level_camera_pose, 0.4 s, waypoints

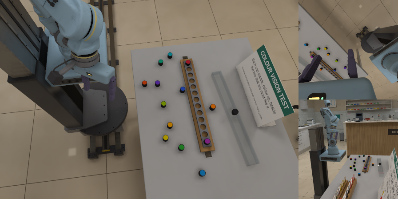R -183 528 288, -13 93 -36, -91 4 42, 72. Base. Camera 837, -1 91 42, 100 2 0
R454632322487593464409504542072 B500500500

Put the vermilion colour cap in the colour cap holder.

R481647348486584447405504532072
